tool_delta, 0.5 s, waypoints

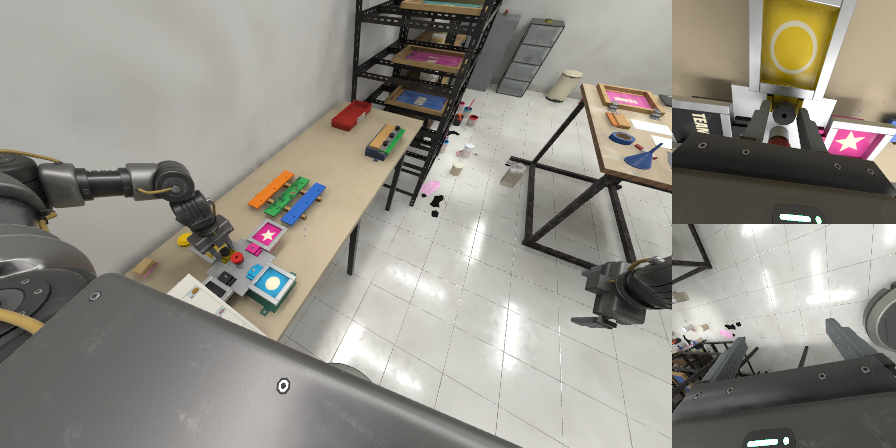R 590 525 193, 24 94 24, -48 33 -81, 110. L -362 626 381, 0 100 0, 56 0 83, 38. Base. Head 20 52. Camera 728, 0 78 62, 100 0 0

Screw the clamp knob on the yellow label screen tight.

R500500500 L500500500500500377500 B500500500 E499500
